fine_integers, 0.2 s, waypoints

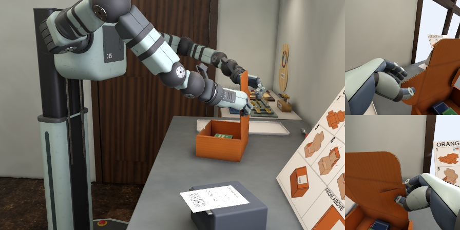R 598 -71 168, 9 81 -58, 99 -5 9, 0, tips 12 35 102, 19 47 104, 3 48 103, -11 49 102. L 603 144 172, 8 -82 -57, -99 1 -16, 29, tips 13 -19 104, 18 -60 105, 4 -61 105, -10 -59 102. Base. Camera 737 -1059 390, -33 91 -25, 94 34 1
59833,-7077,16819,-16772,-16751,-9590,0,1231,3536,10248,1899,4701,10393,313,4795,10273,-1079,4851,10159,60262,14443,17200,15948,-17623,10048,2911,1309,-1883,10414,1759,-5988,10509,350,-6119,10492,-1006,-5919,10220,0,0,0

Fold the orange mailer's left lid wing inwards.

59810,-7063,16490,-16819,-16747,-9510,0,1194,5733,9071,1703,3403,9795,400,3734,9614,-1006,4285,9900,59753,13603,15992,16234,-17438,10352,2268,1211,-2185,10412,1756,-5584,10508,353,-5723,10491,-1006,-5464,10219,1,7,1
